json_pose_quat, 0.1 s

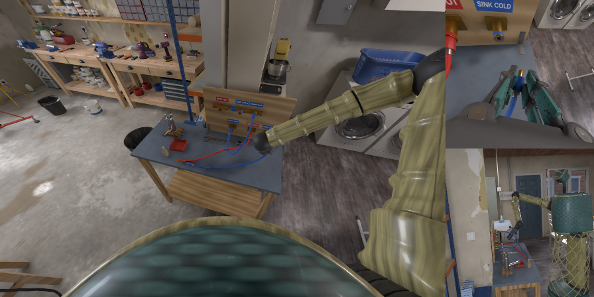R 695 -270 979, 50 -42 -76, -65 -76 0, 19. Head 0 49. Camera 129 0 1623, 66 0 -75, 0 -100 0
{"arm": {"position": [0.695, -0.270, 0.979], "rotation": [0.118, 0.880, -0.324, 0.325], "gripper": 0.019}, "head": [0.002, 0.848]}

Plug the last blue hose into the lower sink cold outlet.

{"arm": {"position": [0.717, -0.265, 0.980], "rotation": [0.091, 0.904, -0.252, 0.334], "gripper": 0.000}, "head": [0.004, 0.848]}
